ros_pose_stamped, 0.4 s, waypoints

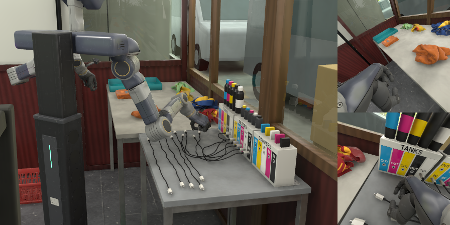R 534 -359 32, 33 18 -93, 47 -88 0, 8, tips 17 31 106, 18 63 108, 6 44 74, -10 40 66, -21 39 60. L 451 266 195, 11 -23 -97, -91 -42 0, 7, tips 18 -31 106, 18 -63 108, 7 -44 74, -10 -40 66, -21 -40 59. Base. Camera -1259 -1146 692, 84 46 -28, 48 -88 0
right_pose: {position: {x: 0.5336, y: -0.3590, z: 0.0321}, orientation: {x: -0.952, y: -0.238, z: -0.184, w: 0.048}}
right_gripper: {position: 0.0075}
right_thumb: {thumb_x: 0.0173, thumb_y: 0.0309, thumb_z: 0.1061}
right_index: {index_x: 0.0177, index_y: 0.0631, index_z: 0.1078}
right_middle: {middle_x: 0.0064, middle_y: 0.0436, middle_z: 0.0740}
right_ring: {ring_x: -0.0098, ring_y: 0.0401, ring_z: 0.0662}
right_little: {little_x: -0.0215, little_y: 0.0390, little_z: 0.0598}
left_pose: {position: {x: 0.4512, y: 0.2665, z: 0.1947}, orientation: {x: 0.835, y: -0.534, z: 0.110, w: 0.069}}
left_gripper: {position: 0.0072}
left_thumb: {thumb_x: 0.0177, thumb_y: -0.0313, thumb_z: 0.1061}
left_index: {index_x: 0.0178, index_y: -0.0633, index_z: 0.1077}
left_middle: {middle_x: 0.0067, middle_y: -0.0438, middle_z: 0.0740}
left_ring: {ring_x: -0.0102, ring_y: -0.0400, ring_z: 0.0661}
left_little: {little_x: -0.0210, little_y: -0.0395, little_z: 0.0591}
base: {forward: 0.0000, left: 0.0000, turn_left: 0.000}

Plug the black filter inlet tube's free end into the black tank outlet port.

right_pose: {position: {x: 0.5521, y: -0.3469, z: 0.0101}, orientation: {x: -0.959, y: -0.213, z: -0.186, w: 0.039}}
right_gripper: {position: 0.0081}
right_thumb: {thumb_x: 0.0171, thumb_y: 0.0303, thumb_z: 0.1063}
right_index: {index_x: 0.0174, index_y: 0.0636, index_z: 0.1076}
right_middle: {middle_x: 0.0065, middle_y: 0.0435, middle_z: 0.0737}
right_ring: {ring_x: -0.0098, ring_y: 0.0401, ring_z: 0.0655}
right_little: {little_x: -0.0213, little_y: 0.0390, little_z: 0.0598}
left_pose: {position: {x: 0.4512, y: 0.2666, z: 0.1947}, orientation: {x: 0.835, y: -0.534, z: 0.110, w: 0.069}}
left_gripper: {position: 0.0069}
left_thumb: {thumb_x: 0.0176, thumb_y: -0.0308, thumb_z: 0.1060}
left_index: {index_x: 0.0182, index_y: -0.0635, index_z: 0.1083}
left_middle: {middle_x: 0.0066, middle_y: -0.0435, middle_z: 0.0732}
left_ring: {ring_x: -0.0102, ring_y: -0.0400, ring_z: 0.0660}
left_little: {little_x: -0.0215, little_y: -0.0396, little_z: 0.0586}
